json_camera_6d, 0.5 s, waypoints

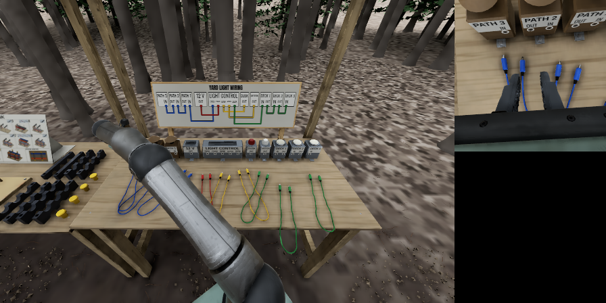R -459 2 817, 0 36 93, 100 0 0, 26. Head -33 39. Camera 665, 0 -78 -63
{"arm": {"position": [-0.459, 0.002, 0.817], "rotation": [0.000, -0.931, 0.364, 1.000, 0.000, 0.000], "gripper": 0.026}, "head": [-0.572, 0.678]}

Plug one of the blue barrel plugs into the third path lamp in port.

{"arm": {"position": [-0.525, 0.057, 0.915], "rotation": [-0.066, -0.992, 0.106, 0.996, -0.059, 0.070], "gripper": 0.026}, "head": [-0.574, 0.678]}
